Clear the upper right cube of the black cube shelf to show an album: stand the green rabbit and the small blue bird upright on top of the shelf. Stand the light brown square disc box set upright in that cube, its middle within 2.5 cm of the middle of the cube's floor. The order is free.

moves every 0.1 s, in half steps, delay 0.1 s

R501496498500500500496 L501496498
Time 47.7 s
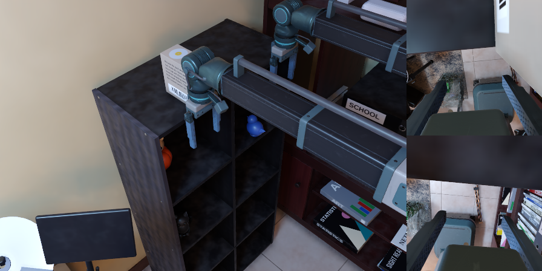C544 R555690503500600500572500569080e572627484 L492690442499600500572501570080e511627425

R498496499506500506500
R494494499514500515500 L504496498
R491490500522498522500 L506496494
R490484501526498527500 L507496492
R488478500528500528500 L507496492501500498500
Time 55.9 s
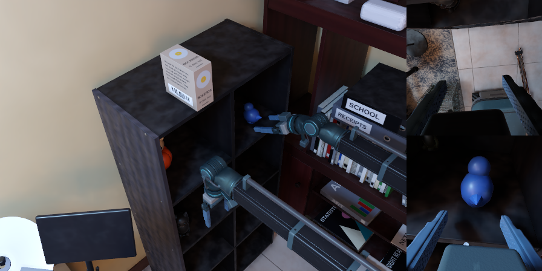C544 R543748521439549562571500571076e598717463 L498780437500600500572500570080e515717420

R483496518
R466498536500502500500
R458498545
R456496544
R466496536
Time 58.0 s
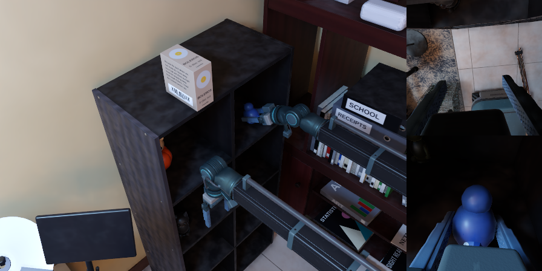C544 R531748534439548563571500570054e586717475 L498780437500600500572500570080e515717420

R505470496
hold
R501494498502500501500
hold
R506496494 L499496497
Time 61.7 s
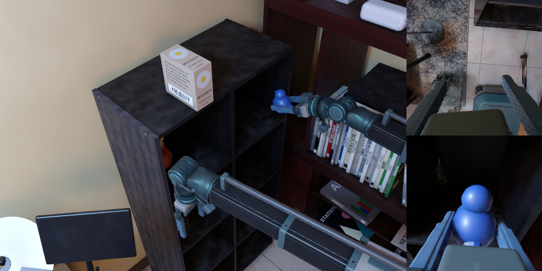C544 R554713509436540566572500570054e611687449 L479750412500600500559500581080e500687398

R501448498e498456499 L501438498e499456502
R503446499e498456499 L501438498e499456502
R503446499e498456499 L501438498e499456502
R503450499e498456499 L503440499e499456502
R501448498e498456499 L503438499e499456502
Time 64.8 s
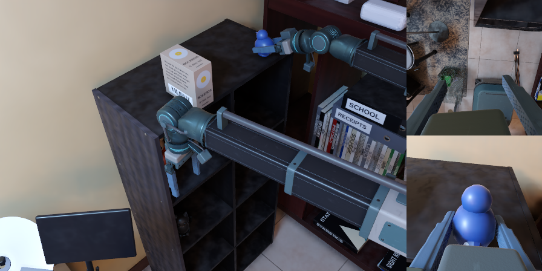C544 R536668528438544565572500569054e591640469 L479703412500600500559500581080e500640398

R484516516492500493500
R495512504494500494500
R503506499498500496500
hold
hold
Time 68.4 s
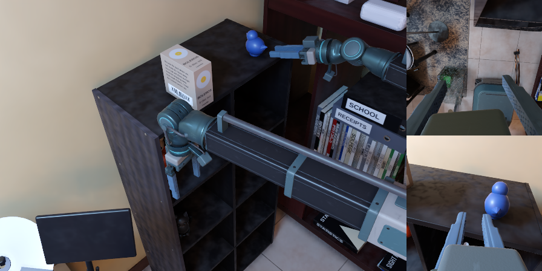C544 R546662505421529555557500582022e612644451 L479707412500600500559500581080e500644398

R501540498e497540501 L501540498e499540502
R503548499e497544501 L503548499e499544502
R503554499e496544502 L503554499e499544502
R503550499e497544501 L501554498e499544502
R501548498e497544501 L501554498e499544502
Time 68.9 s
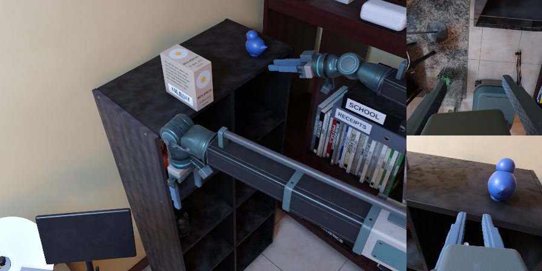C544 R546675505422530555557500582022e611656451 L479719412500600500559500581080e500656398

R501544498e498544499 L501552498e499544502
R503542499e500542500 L503552499e499542502
R504546498e500542500 L503554499e499542502
R504546498e498542499 L503554499e499542502
R501546498e497542501 L501554498e499542502
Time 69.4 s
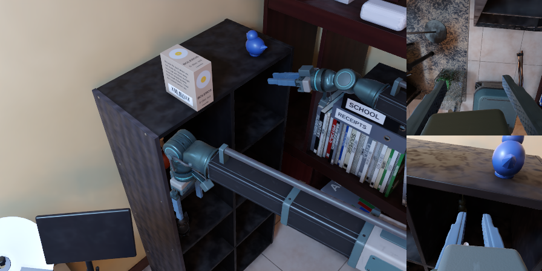C544 R546688505422530555557500582022e611669451 L479732412500600500559500581080e500669398

R501546498e497542501 L501554498e499542502
R501546498e497542501 L501554498e499542502
R503544499e499544502 L501554498e499544502
R503544499e499544502 L501554498e499544502
R503544499e499542502 L501552498e499542502
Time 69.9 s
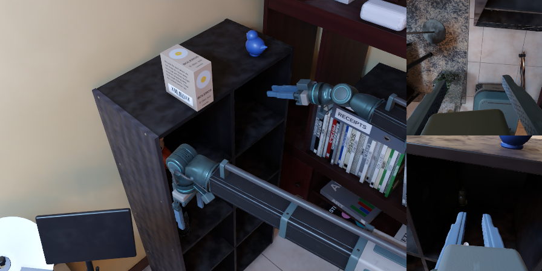C544 R546701505422530555557500582022e611681451 L479744412500600500559500581080e500681398

R501544498e498542499 L503552499e499542502
R501546498e497544501 L503554499e499544502
R501544498e500544500 L501552498e499544502
R503542499e500542500 L501552498e499542502
R503546499e499544502 L501554498e499544502
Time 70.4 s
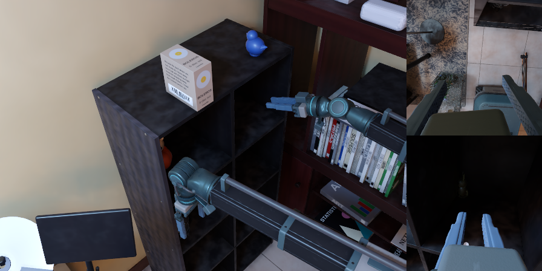C544 R546713505422530555557500582022e611694451 L479757412500600500559500581080e500694398

R503546499e499542502 L503554499e499542502
R501544498e498544499 L503552499e499544502
R501544498e498544499 L500552500e499544502
R501542498e500544500 L500548500e499544502
R503534499e501542498 L501542498e499542502
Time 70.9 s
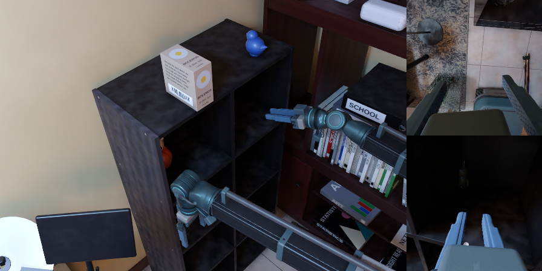C544 R546725505422530555557500582022e611706451 L479769412500600500559500581080e500706398

R503526499e501534498 L503532499e500534500
R503516499e500520500 L501516498e500520500
Re500508500 L501504498e499508502
R501498498
hold
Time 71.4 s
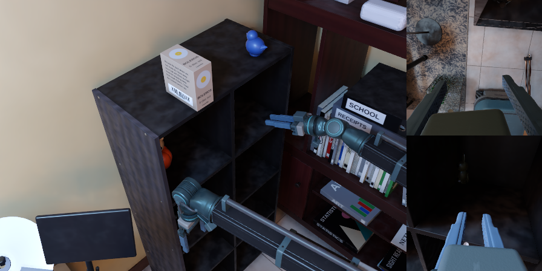C544 R546730505421529555557500582022e612711451 L479774412500600500559500581080e500711398

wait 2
R477496512500498500500
R448496526500496500500
R426498536500494500500
R417498540500492500500
R412496544500492500500
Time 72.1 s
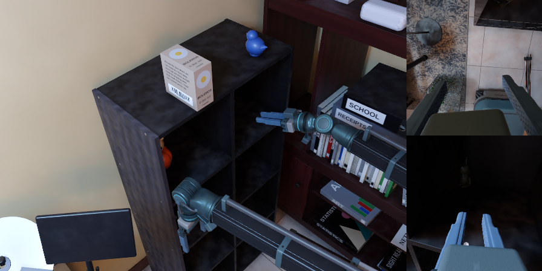C544 R534730511420529552554500584022e599711461 L479774412500600500559500581080e500711398

R412496544500492500500
R415496544500490500500
R415494544500492500500
R413494543502492501500
R412494542500492500500
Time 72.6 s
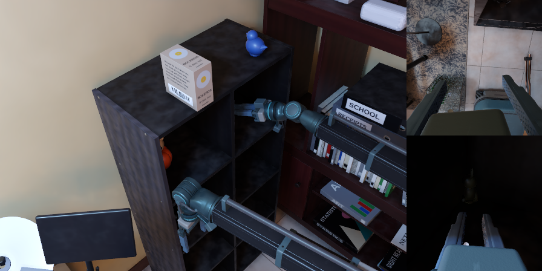C544 R509730524416529546548500588022e577711479 L479774412500600500559500581080e500711398

R419496541499492502500
R425496538500492500500
R444494530500494500500
R461494519
R482494508500498500500 L503496499
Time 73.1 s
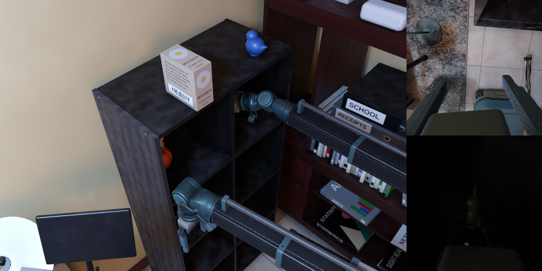C544 R489730534413529540541500591022e560711492 L479774412500600500559500581080e500711398

hold
hold
hold
hold
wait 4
R477492512502500501500
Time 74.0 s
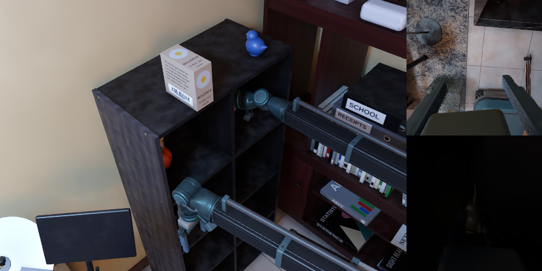C544 R487730535413529539541500591022e560711492 L479774412500600500559500581080e500711398

R452492523
R443494527
R448494523
R455494518
R470494513
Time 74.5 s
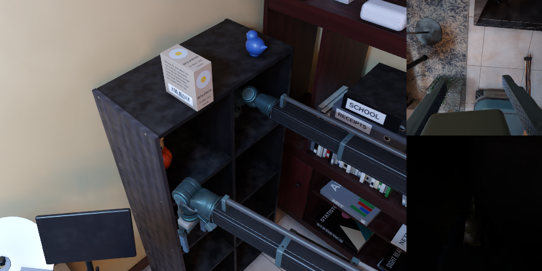C544 R475730541412528539541500591022e546711499 L479774412500600500559500581080e500711398

R487494506
R497494501
hold
R503494499500500500493
hold
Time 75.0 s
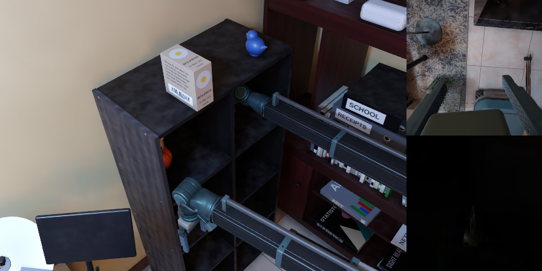C544 R471730543412528539541500591022e544711500 L479774412500600500559500581080e500711398

hold
hold
R503496499500500500494
hold
R501494498500500500497
hold
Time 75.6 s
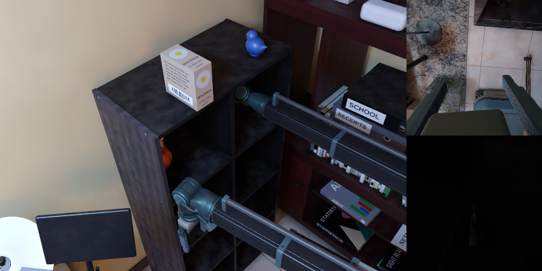C544 R471730542412528539541500591006e545711500 L479774412500600500559500581080e500711398

R501494498500500500497
R503494499
hold
R503494499500500500504
R507490500501500503500
R516484500501500505500
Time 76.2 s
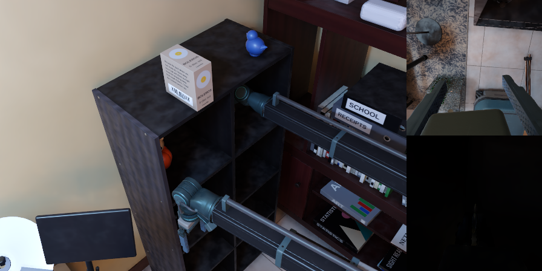C544 R472730542412528539541500591006e545711500 L479774412500600500559500581080e500711398

R523480499503500506500
R524478498505500507500
R524476498504500509500
R524478498502500508500
R519482499503500506500
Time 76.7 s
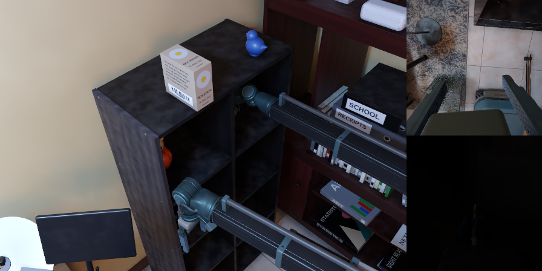C544 R477725543411522540541500591006e552711499 L479774412500600500559500581080e500711398

R510488499
hold
R501494498
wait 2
R522494478499504502500
R544494456500508500500
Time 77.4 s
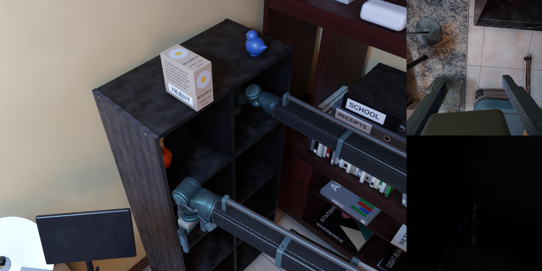C544 R479724542411520541541500591006e554711497 L479774412500600500559500581080e500711398

R562494436500510500500
R568496429500510500500
R571496428500510500500
R573496429500512500500
R574496427500512500500
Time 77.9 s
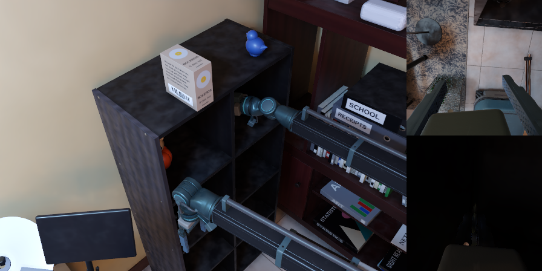C544 R497724524415520549550500587006e570711473 L479774412500600500559500581080e500711398

R572494426500512500500
R571496428500512500500
R571496428500512500500
R572496426499512502500
R572496426499512502500
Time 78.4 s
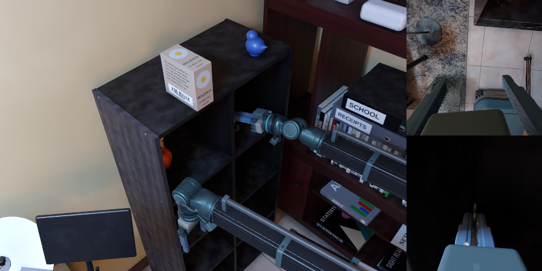C544 R516724504421520558560500580006e587711448 L479774412500600500559500581080e500711398

R569496431500512500500
R564496435500510500500
R551496451500508500500
R535496467500506500500
R517496482
